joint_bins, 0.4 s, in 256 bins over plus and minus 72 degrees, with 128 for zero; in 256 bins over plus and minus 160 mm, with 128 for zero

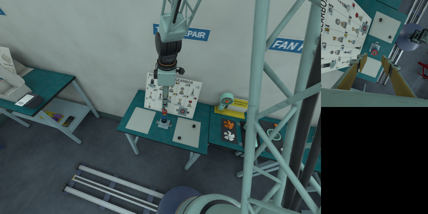R joints -35 28 123 0 28 110, 534 351 293, 1 1 -100, -97 -25 -1, 60. Torso joints 225. Camera 51 232 864, 58 18 -79, 29 -96 0

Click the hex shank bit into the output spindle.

128 127 127 128 130 128 87 128
